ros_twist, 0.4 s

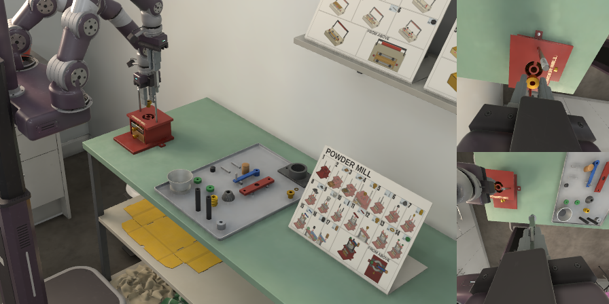R 420 -136 1235, 1 0 -100, 26 -96 0, 10. L 492 35 1007, -1 1 -100, -100 0 1, 26. Base. Camera -830 -2061 2276, 54 66 -52, 77 -63 0

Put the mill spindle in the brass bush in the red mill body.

right_twist: {linear: {x: 0.000, y: 0.000, z: 0.000}, angular: {x: 0.00, y: 0.00, z: 0.00}}
right_gripper: {position: 0.000}
left_twist: {linear: {x: 0.000, y: -0.001, z: -0.076}, angular: {x: 0.00, y: 0.00, z: 0.00}}
left_gripper: {position: 0.000}
cmd_vel: {linear: {x: 0.000, y: 0.000}, angular: {z: 0.000}}
